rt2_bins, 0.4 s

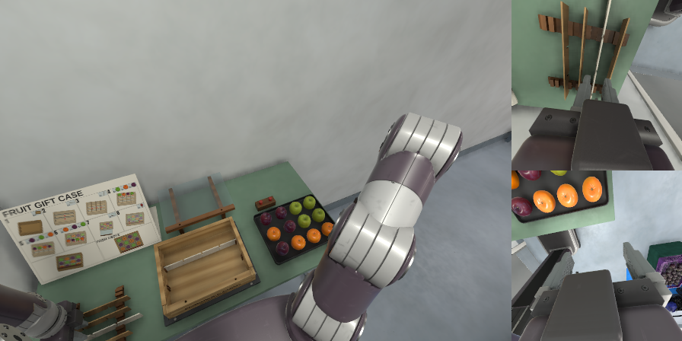R 239 -499 209, 0 0 -100, 0 -100 0, 94. L 326 378 96, 0 0 -100, -100 0 0, 24. Base. Camera 15 -33 888, 63 -28 -72, -40 -92 0

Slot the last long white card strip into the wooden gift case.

0 128 128 128 128 128 128 0 129 126 100 128 128 128 189 128 128 128
